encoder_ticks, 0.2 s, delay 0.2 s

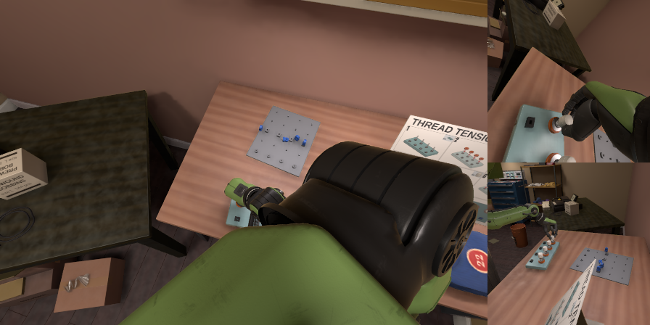R joints -35 5 126 -52 -13, 292 -188 80, 5 -20 -98, 97 23 1, 16, tips 12 30 124, 24 61 125, 6 61 124, -10 42 56. Torso joints 849. Base. Head -40 62. Camera 99 -41 785, 36 -30 -88, -64 -77 0
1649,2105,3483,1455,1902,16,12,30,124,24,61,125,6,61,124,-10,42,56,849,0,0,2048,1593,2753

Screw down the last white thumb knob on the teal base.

1656,2130,3482,1428,2100,1,21,58,113,21,47,120,5,49,119,-11,43,56,849,0,0,2048,1594,2753
